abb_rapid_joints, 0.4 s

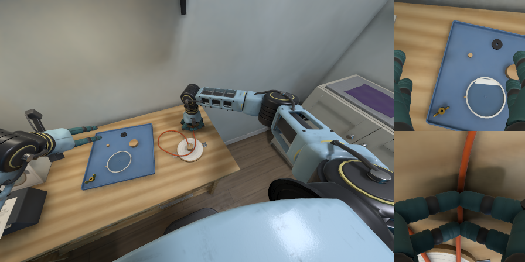R joints 71 33 -85 79 -105 82 -33, 530 -163 -2, 0 -1 -100, -18 -98 1, 0, tips 19 -5 109, 19 7 108, -19 6 109, -19 -6 109. L joints 23 53 -16 132 -143 93 -45, 500 274 174, 64 6 -76, 9 -100 0, 112, tips 19 66 131, 19 -66 131, -19 -66 131, -19 66 131. Torso joints 662. Base. Camera 122 -26 553, 56 -22 -80, -36 -93 0
T_ROB_R: MoveAbsJ [70.8,32.9,-85.2,79.2,-105.0,81.6,-33.0], vmax, fine, tool0;
T_ROB_R: g_MoveTo 0.0;
T_ROB_R: Set_thumb [18.6,-5.4,108.6];
T_ROB_R: Set_index [18.6,6.6,108.3];
T_ROB_R: Set_middle [-18.6,6.5,108.9];
T_ROB_R: Set_ring [-18.6,-5.8,108.6];
T_ROB_L: MoveAbsJ [22.7,52.6,-16.5,132.4,-142.8,93.3,-44.7], vmax, fine, tool0;
T_ROB_L: g_MoveTo 111.7;
T_ROB_L: Set_thumb [18.6,66.1,131.1];
T_ROB_L: Set_index [18.6,-66.0,131.1];
T_ROB_L: Set_middle [-18.6,-66.0,131.1];
T_ROB_L: Set_ring [-18.6,66.1,131.0];
Set_torso [661.9];
Set_base [0.0,0.0,0.0];

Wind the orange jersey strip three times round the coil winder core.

T_ROB_R: MoveAbsJ [70.8,32.6,-85.2,79.0,-105.0,81.6,-33.2], vmax, fine, tool0;
T_ROB_R: Set_thumb [18.6,-8.4,105.6];
T_ROB_R: Set_index [18.6,5.6,104.3];
T_ROB_R: Set_middle [-18.6,5.5,103.9];
T_ROB_R: Set_ring [-18.6,-5.8,104.6];
T_ROB_L: Set_index [18.6,-66.2,131.0];
T_ROB_L: Set_middle [-18.6,-66.2,131.0];
T_ROB_L: Set_ring [-18.6,66.2,131.0];
Set_base [-0.1,0.0,0.0];
